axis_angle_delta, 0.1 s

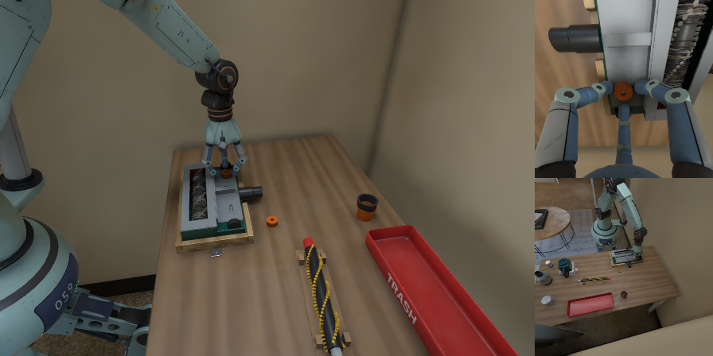R 369 277 66, 0 0 -100, -92 40 0, 36, tips 0 -26 146, 22 13 147, -22 13 146. Base. Camera 455 -423 517, 3 82 -57, 100 -4 -1

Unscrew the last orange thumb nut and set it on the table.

position: 0.0 0.0 0.0; rotation: -0.01 0.01 -1.00 29.3; gripper: 3.6; thumb: 0.0 0.0 0.0; index: 0.0 -0.1 0.0; middle: 0.0 0.0 0.0
